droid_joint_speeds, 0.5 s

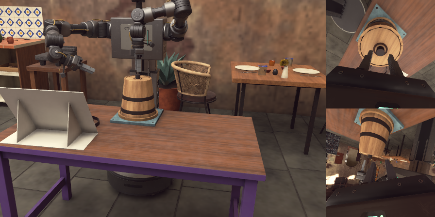R joints 96 34 -107 73 -50 69 3, 548 -153 1021, -42 78 -46, -68 -61 -41, 26. L joints 118 14 -108 108 -71 22 118, 478 95 1031, 0 0 -100, 92 40 0, 44. Torso joints 720. Base. Camera 2126 506 1380, -93 -15 -33, -16 99 2

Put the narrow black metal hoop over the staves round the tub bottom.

[0.03, -0.27, -0.27, 0.04, -0.26, -0.80, 0.54, 0.76, -0.02, 0.00, -0.01, 0.00, 0.01, -0.02, 0.00, 0.59, 0.008, 0.000, 0.000, 0.000]
